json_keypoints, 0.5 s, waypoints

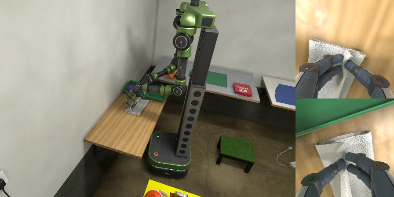R 376 -44 873, 0 -1 -100, -92 38 -1, 0, tips 0 -6 146, 12 9 147, -12 10 146. L 442 140 873, 0 1 -100, 100 -4 0, 2, tips 0 8 146, 12 -10 147, -12 -11 147. Base. Camera 178 1522 1959, 7 -82 -57, -99 -13 7
{"right": {"points": [375.4, -43.0, 992.5, 385.0, -47.8, 872.6, 366.5, -40.2, 872.5], "thumb": [0.0, -5.8, 145.9], "index": [11.5, 9.4, 147.1], "middle": [-11.5, 9.9, 146.5]}, "left": {"points": [441.9, 139.0, 992.7, 453.0, 139.6, 872.7, 431.3, 140.5, 872.7], "thumb": [0.0, 8.2, 146.4], "index": [11.5, -10.2, 146.9], "middle": [-11.5, -11.1, 147.0]}, "base": [0.0, 0.0, 0.000]}

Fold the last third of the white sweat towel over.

{"right": {"points": [339.5, -34.2, 956.4, 348.4, -38.8, 836.4, 330.0, -31.1, 836.4], "thumb": [0.0, 4.6, 140.9], "index": [11.5, 0.8, 143.9], "middle": [-11.5, 2.0, 143.4]}, "left": {"points": [410.0, 147.8, 957.5, 420.1, 148.5, 837.5, 400.1, 149.4, 837.5], "thumb": [0.0, -3.7, 141.2], "index": [11.5, -1.6, 143.5], "middle": [-11.5, -2.2, 143.8]}, "base": [0.0, -0.1, 0.000]}
